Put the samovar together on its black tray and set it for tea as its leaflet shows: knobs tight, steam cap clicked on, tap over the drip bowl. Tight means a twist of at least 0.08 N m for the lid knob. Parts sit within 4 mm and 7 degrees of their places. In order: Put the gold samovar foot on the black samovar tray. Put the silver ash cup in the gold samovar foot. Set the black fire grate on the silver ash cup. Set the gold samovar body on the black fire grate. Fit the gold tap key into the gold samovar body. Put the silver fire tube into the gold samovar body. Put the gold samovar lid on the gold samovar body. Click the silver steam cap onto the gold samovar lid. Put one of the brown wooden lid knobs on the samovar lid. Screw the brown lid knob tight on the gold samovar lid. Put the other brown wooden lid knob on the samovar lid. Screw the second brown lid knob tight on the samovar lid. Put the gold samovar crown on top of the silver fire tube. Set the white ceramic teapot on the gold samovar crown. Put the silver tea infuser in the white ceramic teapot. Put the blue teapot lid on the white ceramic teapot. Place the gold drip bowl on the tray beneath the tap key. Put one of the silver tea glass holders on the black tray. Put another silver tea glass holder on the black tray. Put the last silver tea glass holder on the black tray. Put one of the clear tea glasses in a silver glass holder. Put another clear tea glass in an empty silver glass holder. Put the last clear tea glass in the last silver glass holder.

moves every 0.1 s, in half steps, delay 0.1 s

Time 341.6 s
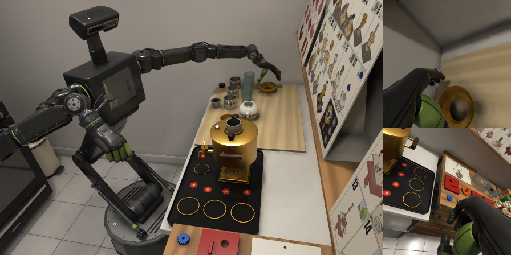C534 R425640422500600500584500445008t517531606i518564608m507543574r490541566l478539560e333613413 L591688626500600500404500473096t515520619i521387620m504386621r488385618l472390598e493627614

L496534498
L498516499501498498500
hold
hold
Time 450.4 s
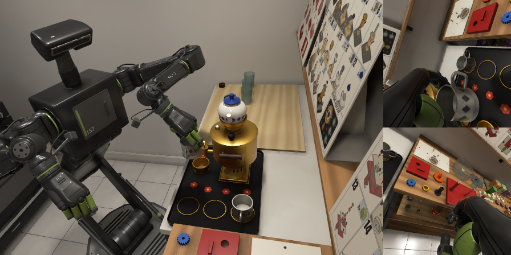C534 R412640371500600500583500444008t517531606i518564608m507543574r490541566l478539560e320613364 L483649440524594526428499569063t514492625i524414626m506414625r490457556l478458551e488599514

L538568429
L538570429
L537572431
L535578437
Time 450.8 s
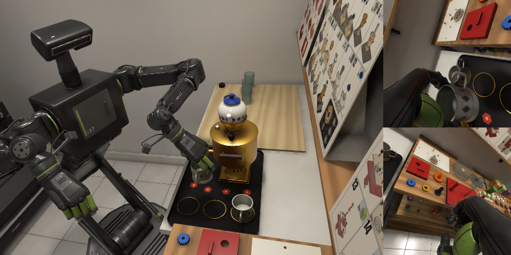C534 R412640371500600500583500444008t517531606i518564608m507543574r490541566l478539560e320613364 L491664424524594526428499569063t514492625i524414626m506414625r490457556l478458551e486609502

L531584446t502482499i499508500m500509499
L525588459
L515580476
L508562492
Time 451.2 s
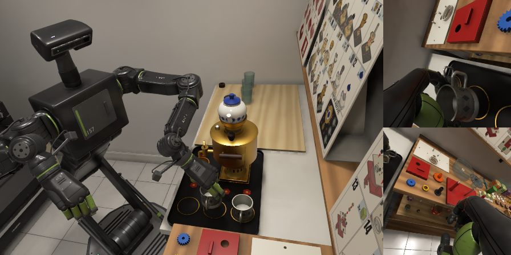C534 R412640371500600500583500444008t517531606i518564608m507543574r490541566l478539560e320613364 L495680415524594526428499569063t515492625i524413626m506414625r490457556l478458551e484617495

L504532502
L501510503
hold
hold
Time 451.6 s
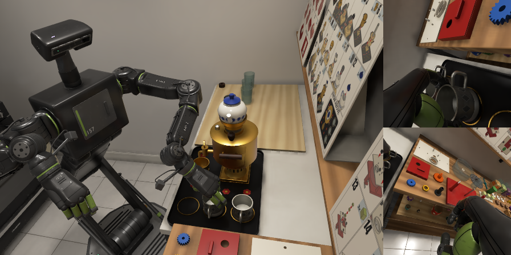C534 R412640371500600500583500444008t517531606i518564608m507543574r490541566l478539560e320613364 L496687414524594525428500570063t515492625i524413626m506414625r490457556l478458551e483623493

hold
hold
L499496506
L499496508
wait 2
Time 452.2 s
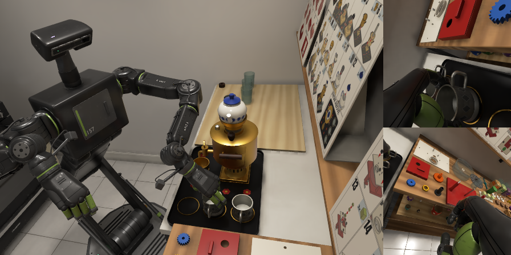C534 R412640371500600500583500444008t517531606i518564608m507543574r490541566l478539560e320613364 L496687415524594525428500570063t515492625i524413626m506414625r490457556l478458551e483623494

L501498503
hold
L501500503
L505506504498500504500
L508512506
